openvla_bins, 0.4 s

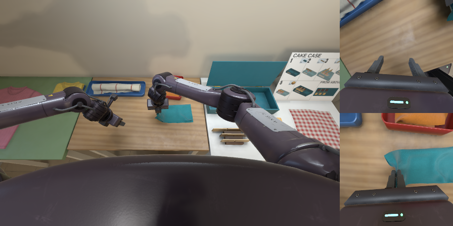R -69 -17 792, -5 32 95, 100 -6 7, 4. L -282 37 697, 0 22 97, 86 50 -11, 72. Base. Head 0 62. Camera 755, 0 -47 -88

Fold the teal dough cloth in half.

185 112 103 132 92 146 0 129 128 128 128 128 128 167 128 128 128 128 128
